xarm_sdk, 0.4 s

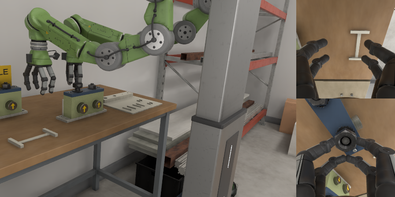R 519 162 157, 0 0 -100, -87 49 0, 33, tips 19 -24 146, 18 25 146, -18 5 141, -18 -6 140. L 488 353 164, -1 0 -100, -100 -1 1, 70, tips 18 43 146, 18 -43 146, -18 -43 146, -18 43 147. Base. Camera -428 957 426, 54 -80 -25, -81 -58 9
right.set_servo_cartesian([519.5, 161.7, 157.3, -179.9, 0.2, -119.3])
right.set_gripper_position(224)
right.move_thumb(18.7, -24.0, 146.5)
right.move_index(18.4, 25.2, 146.4)
right.move_middle(-18.4, 5.5, 140.7)
right.move_ring(-18.4, -5.8, 140.5)
left.set_servo_cartesian([487.6, 352.7, 163.5, 179.7, -0.1, -89.3])
left.set_gripper_position(470)
left.move_thumb(18.4, 43.0, 146.2)
left.move_index(18.4, -42.8, 146.3)
left.move_middle(-18.4, -42.7, 146.3)
left.move_ring(-18.4, 42.9, 146.8)
base.move(0.0, 0.0, 0.0)

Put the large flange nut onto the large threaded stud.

right.set_servo_cartesian([527.3, 148.4, 157.0, -179.9, 0.1, -172.7])
right.set_gripper_position(121)
right.move_thumb(18.0, -2.6, 138.3)
right.move_index(17.4, -6.6, 133.3)
right.move_middle(-18.4, -2.7, 136.5)
right.move_ring(-18.4, 3.3, 135.6)
left.set_servo_cartesian([487.3, 352.7, 163.6, 179.7, 0.0, -89.3])
left.set_gripper_position(471)
left.move_thumb(18.4, 43.1, 146.2)
left.move_middle(-18.4, -43.0, 146.3)
left.move_ring(-18.4, 43.7, 146.8)
base.move(0.1, 0.0, 0.0)
